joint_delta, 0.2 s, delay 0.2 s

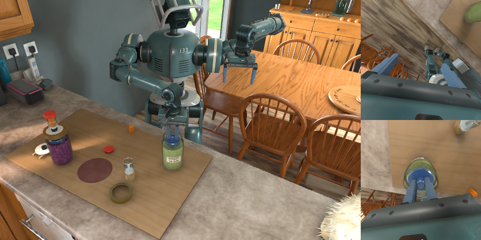R joints 97 -3 -94 58 -82 89 62, 522 59 173, 0 0 -100, -2 -100 0, 21. L joints 6 123 19 121 131 -93 36, 301 323 339, 0 0 -100, 0 -100 0, 110. Torso joints 481. Base. Camera 1421 175 901, -81 -8 -58, -11 99 2

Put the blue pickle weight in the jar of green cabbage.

R486500492501492487500494 L498501500499500501499500 B500500500
